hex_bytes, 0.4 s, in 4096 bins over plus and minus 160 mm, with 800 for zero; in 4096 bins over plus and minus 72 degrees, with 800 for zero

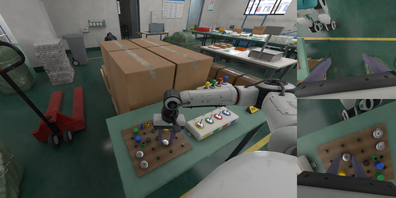R 85 509 340, 0 100 0, -100 0 2, 44. L -479 247 0, 0 100 0, -82 0 -58, 128. Base. Camera 528, 0 59 81, 100 0 0

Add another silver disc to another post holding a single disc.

8008027F4800800800C68800800800800800800000800800800
